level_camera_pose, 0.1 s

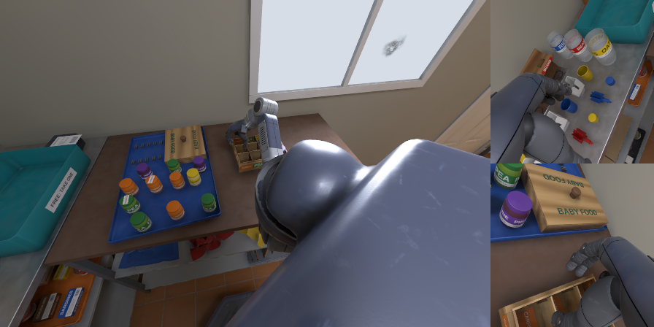R -34 532 612, 0 100 2, -85 -1 53, 56, tips 15 11 125, 24 82 126, 6 82 126, -10 40 66, -22 39 59. L -527 315 -151, 0 100 0, 90 0 -43, 96, tips 15 12 123, 21 -106 124, 4 -106 125, -13 -107 122, -28 -104 102. Base. Head -56 47. Camera 662, 0 73 68, 100 0 0
R491633403500600502415499553056t500500500i500500500m500500500r500500500l500500500 L368579212500600500590500457096t500500500i500500500m500500500r500500500l500500500 B500500500 E500500

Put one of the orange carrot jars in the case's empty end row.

R480633397499600501415499553056i500501500l501500500
